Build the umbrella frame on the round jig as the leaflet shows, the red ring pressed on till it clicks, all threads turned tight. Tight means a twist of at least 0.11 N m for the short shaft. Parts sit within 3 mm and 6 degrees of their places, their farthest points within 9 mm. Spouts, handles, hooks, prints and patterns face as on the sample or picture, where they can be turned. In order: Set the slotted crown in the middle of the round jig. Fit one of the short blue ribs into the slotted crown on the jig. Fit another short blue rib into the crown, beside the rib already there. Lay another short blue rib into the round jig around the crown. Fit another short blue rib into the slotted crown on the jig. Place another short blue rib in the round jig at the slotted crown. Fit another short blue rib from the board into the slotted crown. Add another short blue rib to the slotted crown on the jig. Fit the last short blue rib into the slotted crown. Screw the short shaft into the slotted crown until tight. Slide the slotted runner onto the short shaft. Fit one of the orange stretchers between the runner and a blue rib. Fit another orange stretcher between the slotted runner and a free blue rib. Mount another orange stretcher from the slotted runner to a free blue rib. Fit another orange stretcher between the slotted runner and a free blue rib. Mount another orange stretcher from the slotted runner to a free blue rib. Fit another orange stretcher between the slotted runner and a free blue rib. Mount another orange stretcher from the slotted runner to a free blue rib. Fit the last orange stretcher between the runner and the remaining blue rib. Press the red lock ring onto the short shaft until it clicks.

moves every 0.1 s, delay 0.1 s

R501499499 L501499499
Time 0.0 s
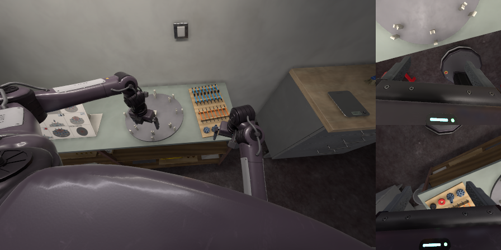C559 R548656319500600500404500527110e550623232 L447667348500600500596500473110e396569303

B502501503
B506502512
R500500499 B512504525
B519506537
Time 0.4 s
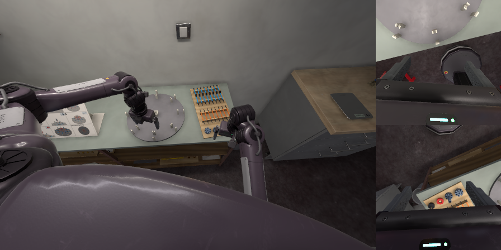C559 R548656320500600500404500527110e550623232 L447666349500600500596500473110e397569304

B525508547
B529510556
B532512564
B535514570
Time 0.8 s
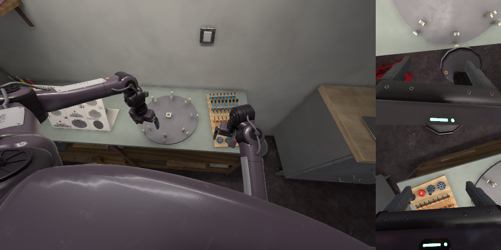C559 R548656320500600500404500527110e550622229 L447667349500600500596500473110e398569304

B537514574
B537514576
B537514576
B537514573
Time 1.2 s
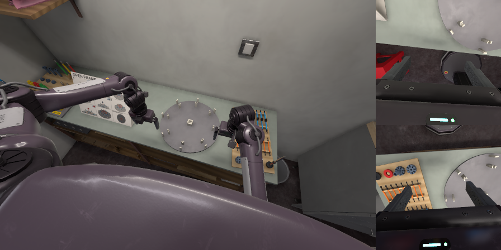C559 R548656319500600500404500527110e550623228 L447667348500600500596500473110e398569303

B535513569
B531512563
B527510555
B523508545
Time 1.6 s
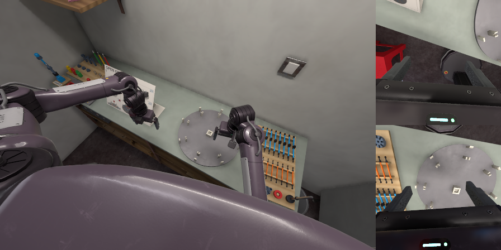C560 R548656319500600499404500527110e550622228 L447667348500600500596500473110e398569302

B518506535
B512504523
B505502511
hold
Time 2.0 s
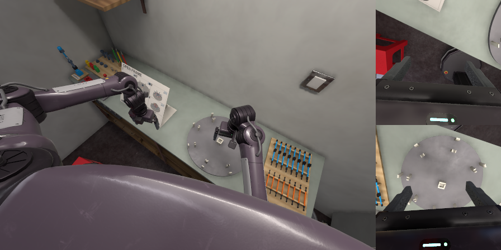C560 R549656319500600499404500527110e551623230 L447667348500600500596500473110e397569302

L501498497
hold
hold
hold
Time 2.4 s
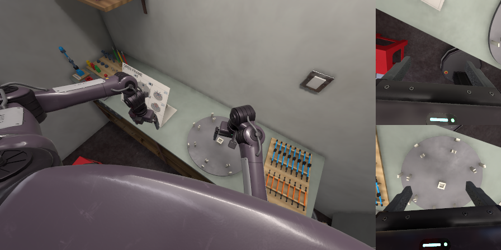C559 R548656319500600500404500527110e550623232 L447666348500600500596500473110e396569303

hold
R501499500501500500500
R503497502503498499500
R505496505504497497500
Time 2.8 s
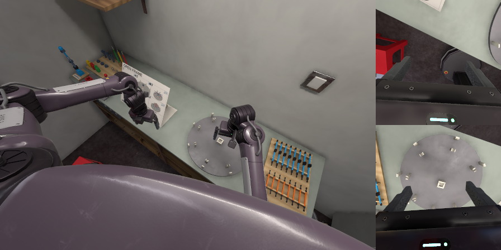C559 R548655320500600501404500527110e550623231 L447667348500600500596500473110e396569303

R506494510506496496500
R507493515508494495500
R508491519510493494500
R508488522512491493500
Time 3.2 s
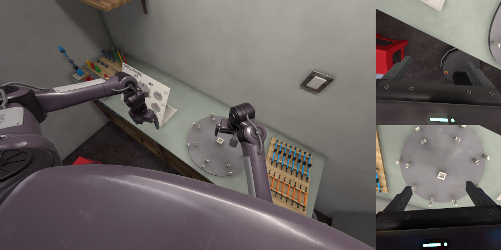C559 R551653326507599511402505519110e555623233 L447667348500600500596500473110e396569303

R505483527515488492500
R499476535518486491500
R491468540520485491500
R484464540520483492500
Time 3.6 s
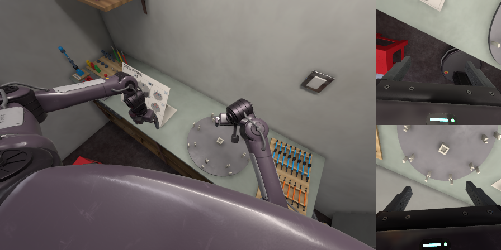C559 R551644340515592536401515503110e567621237 L447667348500600500596500473110e396569303

R479463537520482493500
R476464533519481494500
R476468527517479493500e532477527
R476473520515478492500e534472527
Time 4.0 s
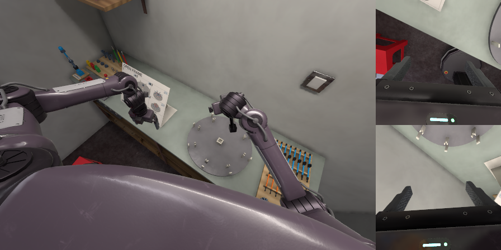C559 R542629356511576564406528482110e581615247 L447667348500600500596500473110e396569303

R480481513511478493500e534468524
R485489506508478493500e533465521
R492496501504479492500e533462518
R498500497501481493500e529460517
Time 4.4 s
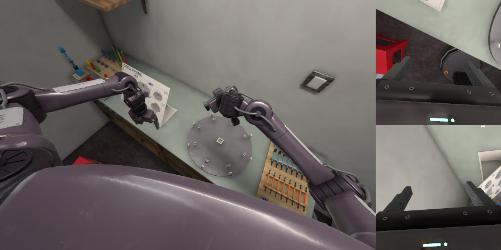C559 R534622361496565576420544458110e597601257 L447667348500600500596500473110e396569303

R506503495498485494500e526459515
R514507492495488493500e522459512
R524508490492490493500e521457508
R535509487490493494500e520456504
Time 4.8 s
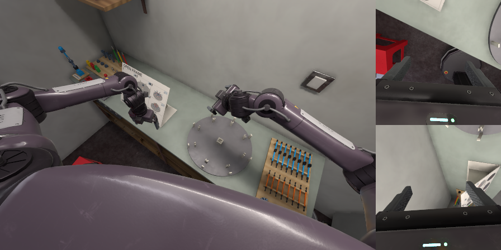C559 R537625359487569571437549440110e609583263 L447667348500600500596500473110e396569302

R544509484488497494500e519457500 L501499498
R550508481487500494500e517459496
R555505478486504495500e513461494
R558502475485507496500e512463491
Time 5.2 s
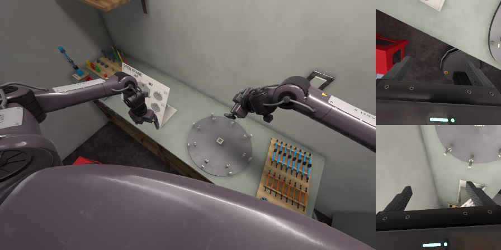C559 R557629352491582557443543430110e618564262 L447666348500600500596500473110e395569302

R559498473485509496500e511466489
R558496470485511497500e509470488
R555494468486513499500e508473484
R552491466487515500500e507473483
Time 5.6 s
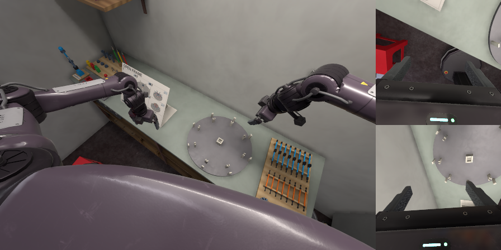C559 R582628340502593538434529431110e623549256 L447667348500600500596500473110e395569302

R546490465488515501500e505476484
R540489465489515502500e504480484
R534489466489515502500e503484486
R529490468490515502500e502487488
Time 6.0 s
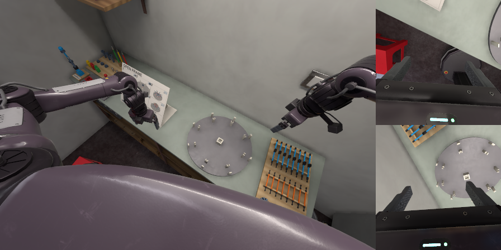C559 R602624325506598520418516444110e626539247 L447666348500600500596500473110e395569303

R523491470492514503500e502489487
R519491473493513503500e502492488
R514492475494511503500e501494491
R511493479494509503500e501495493
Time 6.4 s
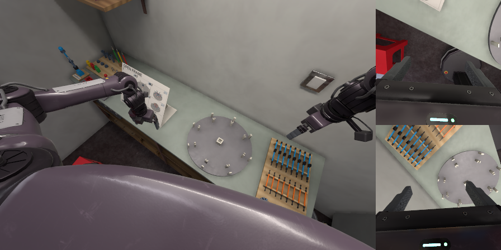C559 R611620313504600507408506461110e628534239 L447667348500600500596500473110e395569303

R508494483495508502500e500496496
R505496487497506502500e500497497
R503497490498504502500e500497497
R502497494499503501500
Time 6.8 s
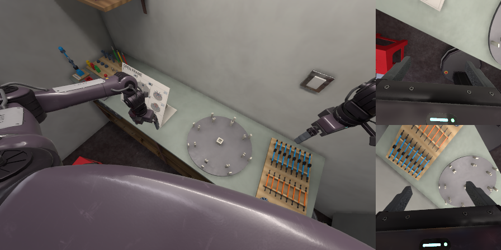C559 R614618306500600501404500471110e628533235 L447667348500600500596500473110e395569303

hold
hold
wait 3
R499499497
hold
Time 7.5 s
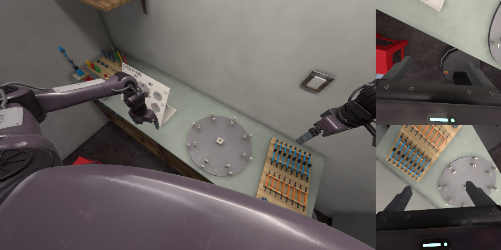C559 R615617305500600500404500473110e628532234 L447666348500600500596500473110e395569303

hold
hold
R499500499 L499501499
R499505499e499504504 L499505499e502506502
